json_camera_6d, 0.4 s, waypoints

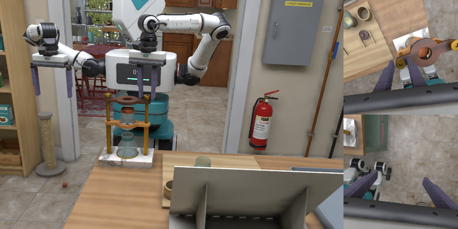R -504 -90 1219, -5 93 36, -100 -7 4, 128. L -94 -74 1085, -5 93 36, -98 -12 18, 36. Base. Camera 608, 5 -93 -36
{"right": {"position": [-0.504, -0.090, 1.219], "rotation": [-0.063, 0.352, -0.934, -0.997, -0.071, 0.040], "gripper": 0.128}, "left": {"position": [-0.094, -0.074, 1.085], "rotation": [-0.215, 0.341, -0.915, -0.975, -0.121, 0.184], "gripper": 0.036}, "base": [0.000, 0.000, 0.000]}

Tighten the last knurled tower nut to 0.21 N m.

{"right": {"position": [-0.504, -0.090, 1.219], "rotation": [-0.063, 0.352, -0.934, -0.997, -0.071, 0.040], "gripper": 0.128}, "left": {"position": [-0.094, -0.074, 1.085], "rotation": [0.387, 0.351, -0.853, -0.921, 0.097, -0.378], "gripper": 0.036}, "base": [0.000, 0.000, 0.000]}
